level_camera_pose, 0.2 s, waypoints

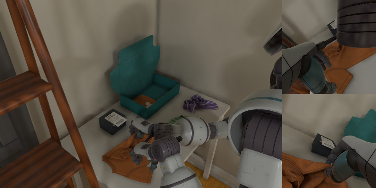R -47 944 929, -28 92 29, -51 -40 76, 0, tips 22 50 151, 30 71 153, 6 70 154. L 8 896 697, 1 100 5, 77 2 -64, 50, tips 21 -23 153, 30 -93 154, 6 -93 155. Base. Camera 999, -1 58 81, 100 1 0
R488736482472592529449460576000t500500500i500500500m500500500 L502724424501600505577502436050t500500500i500500500m500500500 B500500500

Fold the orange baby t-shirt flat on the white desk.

R488737482473591533442458570000t502511496i500492497m500496498 L502724425500600501576500435051i501499499m500501500
